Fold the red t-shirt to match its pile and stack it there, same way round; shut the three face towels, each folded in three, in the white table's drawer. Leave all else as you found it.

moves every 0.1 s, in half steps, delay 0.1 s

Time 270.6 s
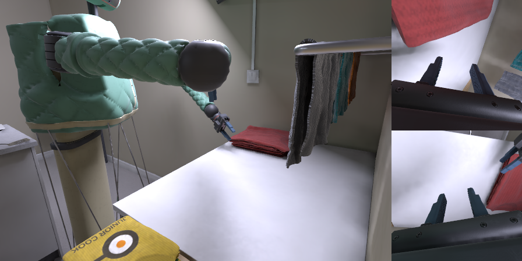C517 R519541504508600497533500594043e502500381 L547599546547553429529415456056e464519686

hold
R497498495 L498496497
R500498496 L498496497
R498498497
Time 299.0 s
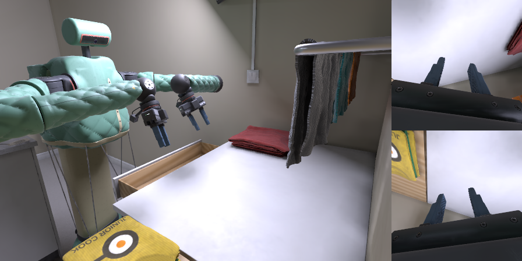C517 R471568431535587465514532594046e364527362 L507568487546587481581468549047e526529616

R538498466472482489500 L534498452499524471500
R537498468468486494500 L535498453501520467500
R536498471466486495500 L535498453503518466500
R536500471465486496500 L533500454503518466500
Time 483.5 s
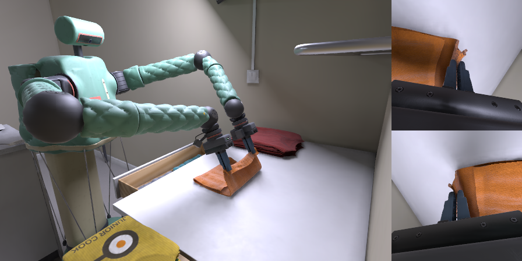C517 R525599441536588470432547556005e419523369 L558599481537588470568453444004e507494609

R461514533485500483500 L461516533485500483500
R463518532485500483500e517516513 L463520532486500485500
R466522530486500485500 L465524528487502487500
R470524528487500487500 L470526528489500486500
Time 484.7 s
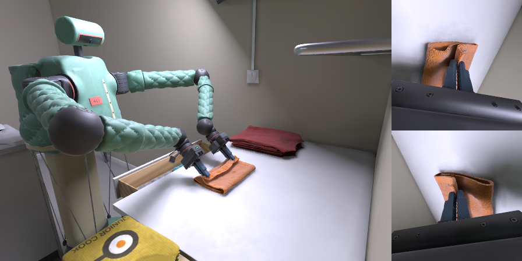C517 R507613456559565451450576541005e426533376 L540613496559565452550424459004e504520635

hold
R497498499
hold
hold
R497498499
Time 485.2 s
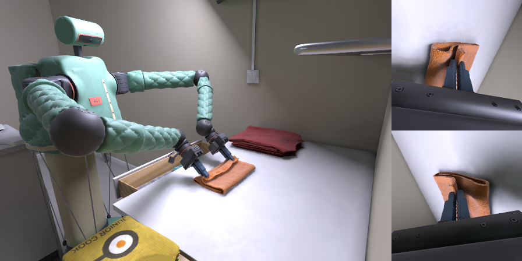C517 R507614457559564451450576541005e426534376 L540614496559565452550424459004e504521636

R496498498
hold
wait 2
R498496501500500500510 L497496499499500498510
R498496501500500500503 L497496499499500498503
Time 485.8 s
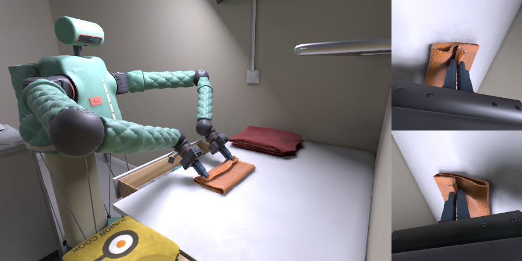C517 R507614456559564451450576541005e426534376 L540614496559565452550424459004e504521636

R497496499500500500509 L498498501500500500509
L497496502
R497496502500500500511 L495496503500500500509
R494496506 L493496504
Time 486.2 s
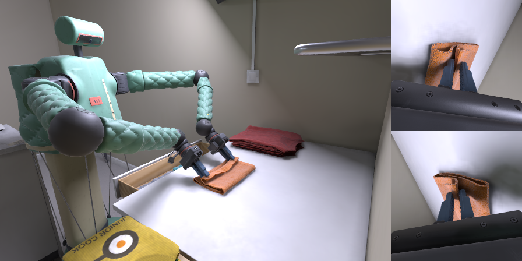C517 R507614456559565451450576541022e426534376 L539614496559565452550424459022e504521636

R491496508499500498509 L491494505500500500508
R486492508500500500500 L487492510
R482490513501500502504 L482488513501500502505
R475480520506500506500 L473480521505500504500
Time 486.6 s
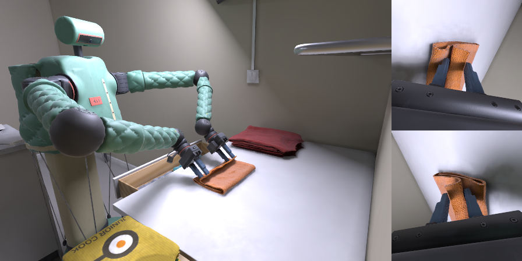C517 R505613458559565451450576541031e426534376 L538613497559565452550424459031e504521637

R465472528508500509505 L466472525508500509504
R467466527510500513500 L467468527510500513500e498444497
R471472522511500514500 L471470522514500515500e500440488
R482480513515500517500 L482478513516500518500e503440477
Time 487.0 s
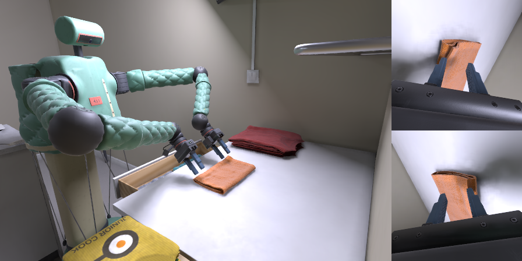C517 R499608463555570455445571545040e425533375 L532609502555570455554429456040e502514640

R491490505520500521504 L491490505518500522504e506440459
R500494500522500524500 L499494498522500524500e508440444
R501496497522500524500 L500496496522500524500e508458448
R501496497522500524500 L501496497522500524500e508472455
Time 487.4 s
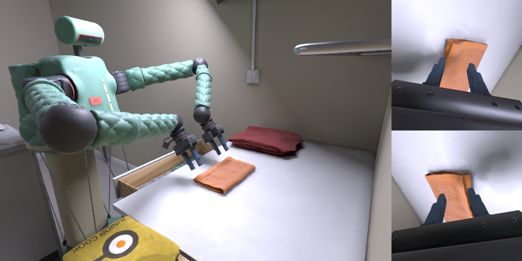C517 R497606464543583464436556553044e422531373 L530606504544583464564444448044e503500635

R501496497522500524500 L502496499522500524500
R501496497518500522500 L501494497518500522500
R501496497514500515503 L501496497515500517503
R500496500508500509500 L499498498509500511500
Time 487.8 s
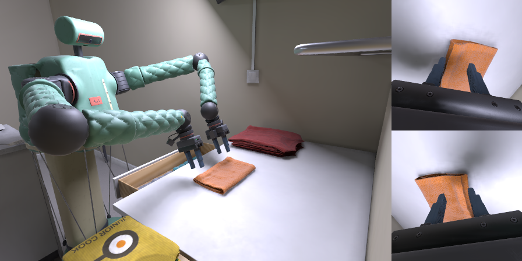C517 R498606464528593477428536559044e419530370 L531606503528593477572463441044e504494627

hold
hold
L498496504
hold
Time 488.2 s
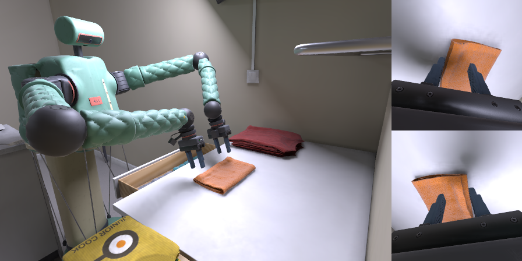C517 R498606463524595481427531561047e418531370 L531606503523595480574469440047e504493625

R498498501
hold
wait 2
R504506502502500503500 L500506496503500501500
R508516502506500506500e510510508 L499516491505500504500
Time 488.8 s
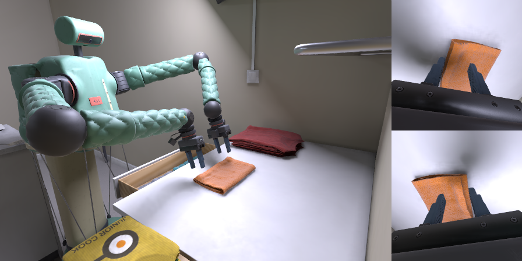C517 R498606463524595481427531561047e418531370 L531606503523595480574469440047e504493625

R514530501508500509500 L501530486508500509500
R515538498509500511500 L505538485510500513500e515528447
R512544497509500511500 L504542488509500511500e514532450
R507542496507500508500 L503542493507500508500e512538462
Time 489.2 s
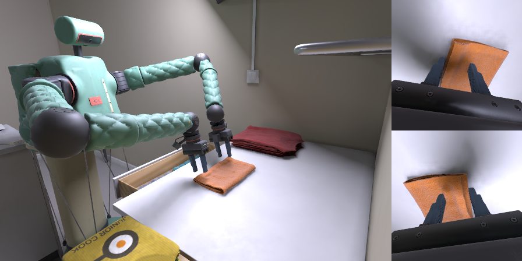C517 R501612464518597485425523562047e420533371 L532612500518597485575477438047e506496618

R503534498505500504500 L501534497e510534473
R498526501 L500526500502500503500
R498512501500500500497 L498512501
R498504501500500500490
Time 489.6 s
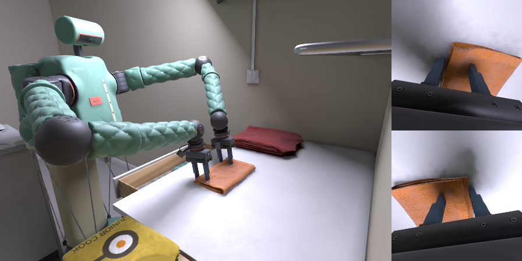C517 R502620463513598489424517563047e420537371 L533620499514598489576482438047e508500613

R498506501500500500490 L498502501500500500497
R499504498500500500509 L500502500500500500496
hold
L500502500500500500503
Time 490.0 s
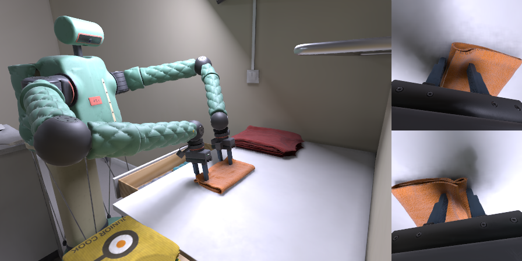C517 R502620463514599489424517563046e420538371 L533620499513599489576483438043e508501613

R498504501
L498502501
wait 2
R499504498500500500496 L500502500499500498496
R501504497500500500491 L502502499499500498490
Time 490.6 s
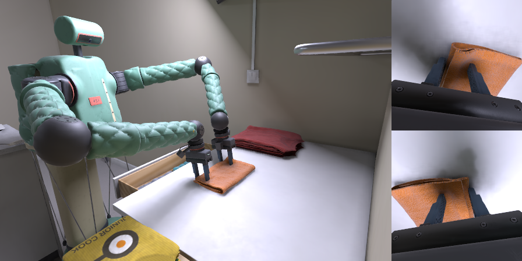C517 R502620463513599489424517563046e420538371 L533620499513599489576483438046e508501613

R502504496 L503502498500500500500
R502502496497500499495 L503500498500500500496
R502502496 L503500498
R502502496500500500495 L502500499500500500495
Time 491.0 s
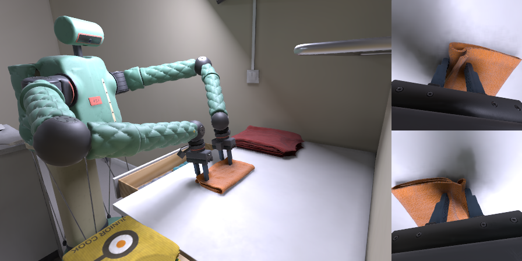C517 R503620462513599489424517562033e420538371 L534620499514598489576482438032e508501612

R502502496 L503500498
R502502496500500500495 L503500498500500500495
R502502496
R502502496500500500494 L502502499500500500495
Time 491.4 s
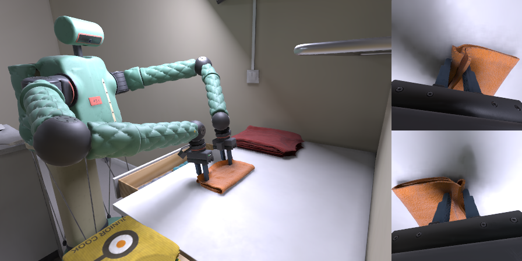C517 R504620462513599490424517562025e420538371 L534620498514598489576482438023e508501612

R502502496 L503502498
R502504496498500501490 L503502498500500500490
R504502495498500501490 L503502498500500500490
R504504495500500500493 L504502500503500501494
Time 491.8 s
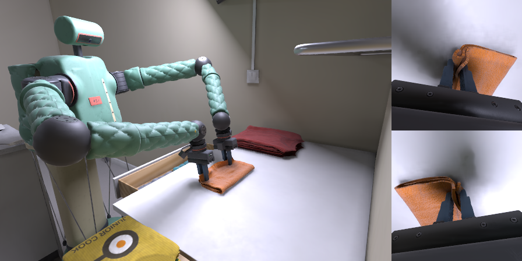C517 R505619461513599489424517562014e420537371 L535619497514598488576482438013e508501612

R502504496500502500493 L504502500503500501494
R498504497500502500494 L501504502500500500495
R499504498500500500494 L499506503500500500495
R497504499498500501495 L500506504500500500495
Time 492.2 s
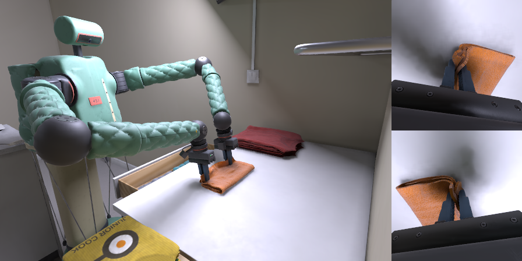C517 R506619461513599489424517563011e420538371 L536619496513598489576483437009e508501611

R497504499498500501500
hold
hold
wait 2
R496490498 L498492504
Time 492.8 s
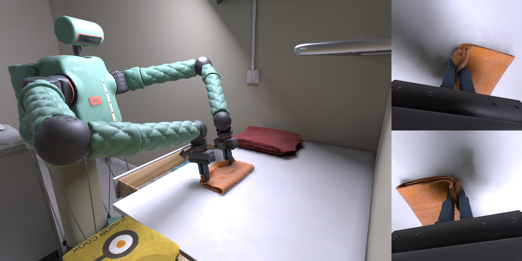C517 R506619461513599489424517563011e420538371 L536619496513598488576482437009e508502611

R495474499501500502500 L496476505503498501500e499490491
R491452501502500503500 L492454507504498502500
R486436504502500503500e500470496 L488436507504500502500
R481428507502500503500 L482428509
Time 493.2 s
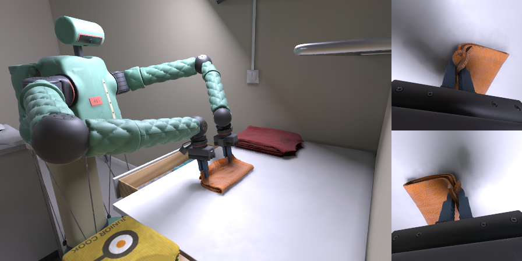C517 R505613460512599491424515563010e419536370 L535613497512599490577485438008e508498612

R477430509 L478430511504500502500
R473436509502500503500 L474434511e494478506
R470436511502500503500 L470436511502500503500e492474507
R461436512502500503500 L463438513502500503500e492474510
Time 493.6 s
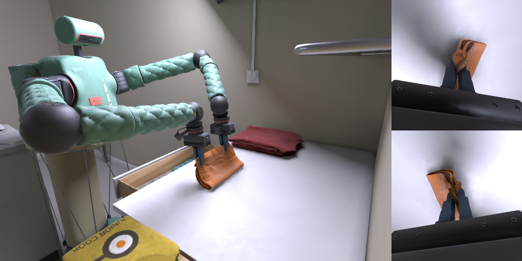C517 R500599462510599492424513563010e417529368 L530599499510599492577487437008e505490616

R453436515502498503500 L455436515504500502500e491470508
R451444516502500503500 L451444516504500502500e492476510
R448452515500500504500 L448450515502500503500e492480507
R446464514500500504500 L447464516502500503500
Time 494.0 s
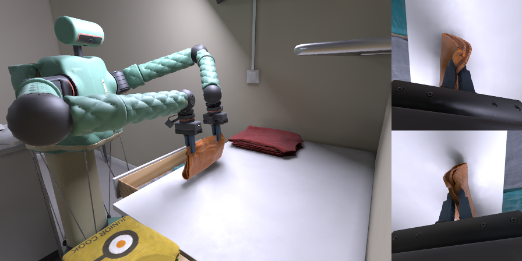C517 R489586465508599494423510563010e413522365 L520586501508599493577490437008e502481621

R444472515502500503500 L444472515504500502500
R440480513502500503500 L439478516504500502500
R433482513502500503500e481494488 L434480514502500503500e496488500
R428484513502500503500 L428484513502500503500e496488498
